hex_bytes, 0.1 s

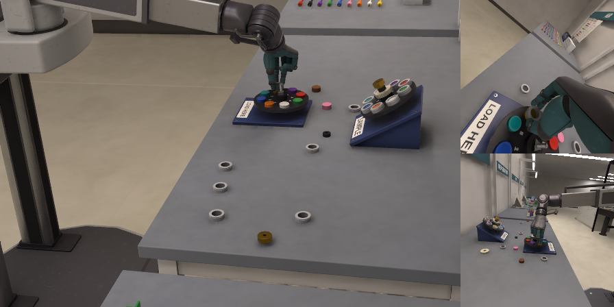R 75 762 1910, 0 100 0, 39 0 92, 26, tips 15 25 122, 23 65 123, 6 67 123, -8 29 69, -17 31 61. Base. Camera 831, -3 45 89, 100 7 0

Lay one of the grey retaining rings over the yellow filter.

7FC7FE81C800800800E18800800800800800800800800800800800800800800800800800800
